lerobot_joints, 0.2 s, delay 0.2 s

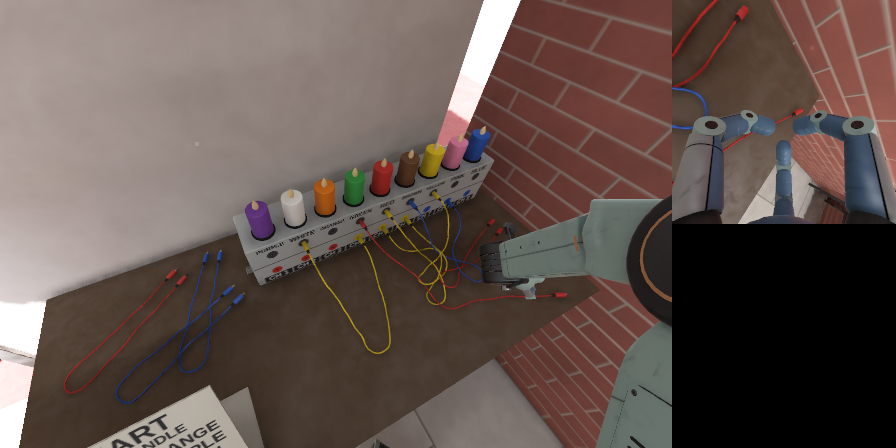R joints -15 33 113 75 -38 27, 572 7 113, 62 -43 -66, -25 -90 35, 23, tips 0 -19 132, 17 10 132, -17 10 133. Torso joints 270. Base. Head 30 51. Camera 38 249 714, 54 32 -78, 51 -86 0
{"j1.pos": -14.5, "j2.pos": 33.1, "j3.pos": 113.1, "j4.pos": 74.8, "j5.pos": -38.0, "j6.pos": 27.1, "grip.pos": 16, "thumb_x.pos": 0.0, "thumb_y.pos": -19.5, "thumb_z.pos": 132.4, "index_x.pos": 16.9, "index_y.pos": 9.5, "index_z.pos": 132.3, "middle_x.pos": -17.4, "middle_y.pos": 9.6, "middle_z.pos": 132.5, "t1.pos": 270.4, "forward.pos": 0.0, "left.pos": 0.0, "turn_left.pos": 0.0, "pan.pos": 30.4, "tilt.pos": 51.0}

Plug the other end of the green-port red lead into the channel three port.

{"j1.pos": -8.1, "j2.pos": 41.2, "j3.pos": 94.6, "j4.pos": 111.5, "j5.pos": -40.5, "j6.pos": 2.6, "grip.pos": 17, "thumb_x.pos": 0.0, "thumb_y.pos": -19.5, "thumb_z.pos": 132.4, "index_x.pos": 16.6, "index_y.pos": 9.2, "index_z.pos": 132.1, "middle_x.pos": -17.5, "middle_y.pos": 9.9, "middle_z.pos": 132.4, "t1.pos": 270.4, "forward.pos": 0.0, "left.pos": 0.0, "turn_left.pos": 0.0, "pan.pos": 30.4, "tilt.pos": 51.0}
